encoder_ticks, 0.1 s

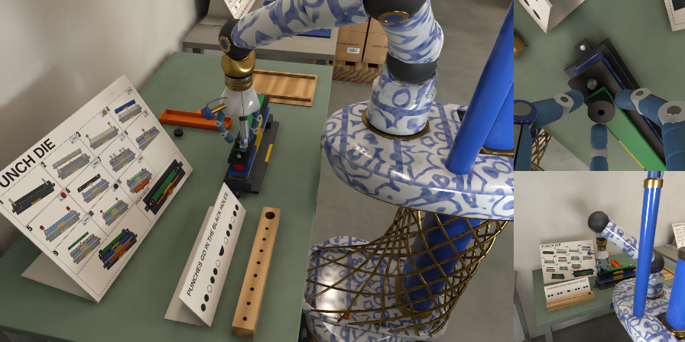R joints -75 50 -75 122 59 59 34, 421 119 960, 0 -1 -100, 41 -91 1, 36, tips 0 -26 147, 23 13 147, -23 13 147. Torso joints 593. Base. Camera 233 854 1530, 15 -73 -66, -98 -20 0
1190,2618,1200,3434,2719,2717,2432,36,0,-26,147,23,13,147,-23,13,147,593,0,0,2048

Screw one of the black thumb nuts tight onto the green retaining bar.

1215,2559,1256,3436,2665,2660,2154,36,0,-26,147,22,13,147,-23,13,147,593,0,0,2048
